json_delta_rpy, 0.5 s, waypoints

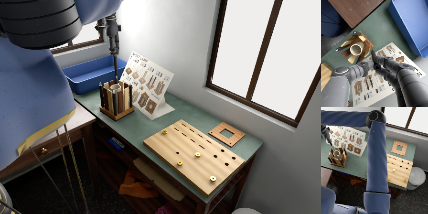R 736 230 1114, 9 3 -100, 79 61 9, 1, tips 0 -12 176, 15 9 177, -15 14 177. Camera -178 -670 1611, 70 44 -56, 56 -83 5

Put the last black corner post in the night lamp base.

{"arm": {"position": {"x": 0.0, "y": 0.1, "z": -10.0}, "rotation": {"roll": 0.1, "pitch": 0.4, "yaw": 0.1}, "grip": 0.00, "thumb": {"thumb_x": 0.0, "thumb_y": 6.9, "thumb_z": -2.8}, "index": {"index_x": 0.0, "index_y": -1.0, "index_z": -0.7}, "middle": {"middle_x": 0.0, "middle_y": -10.0, "middle_z": -4.1}}}
